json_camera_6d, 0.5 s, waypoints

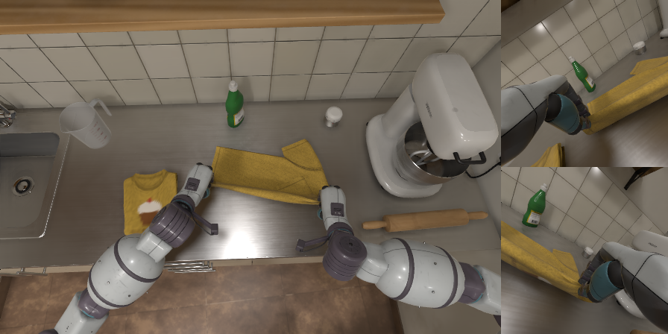R 228 108 878, 6 7 100, 16 -99 6, 0, tips 21 45 154, 29 65 155, 6 65 155. L -137 47 905, 6 7 100, -16 98 -6, 0, tips 21 -46 154, 28 -64 155, 7 -60 154. Camera 941, 0 -41 -91
{"right": {"position": [0.228, 0.108, 0.878], "rotation": [-0.986, -0.152, 0.072, 0.157, -0.986, 0.064], "gripper": 0.000, "thumb": [0.021, 0.045, 0.154], "index": [0.029, 0.065, 0.155], "middle": [0.006, 0.065, 0.155]}, "left": {"position": [-0.137, 0.047, 0.905], "rotation": [0.985, 0.161, -0.070, -0.165, 0.984, -0.060], "gripper": 0.000, "thumb": [0.021, -0.046, 0.154], "index": [0.028, -0.064, 0.155], "middle": [0.007, -0.060, 0.154]}}

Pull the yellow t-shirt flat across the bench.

{"right": {"position": [0.223, 0.154, 0.893], "rotation": [-0.986, -0.148, 0.078, 0.156, -0.982, 0.103], "gripper": 0.000, "thumb": [0.025, 0.078, 0.140], "index": [0.029, 0.043, 0.145], "middle": [0.007, 0.054, 0.149]}, "left": {"position": [-0.143, 0.092, 0.920], "rotation": [0.985, 0.160, -0.066, -0.166, 0.980, -0.106], "gripper": 0.000, "thumb": [0.026, -0.080, 0.140], "index": [0.029, -0.041, 0.145], "middle": [0.007, -0.051, 0.149]}}
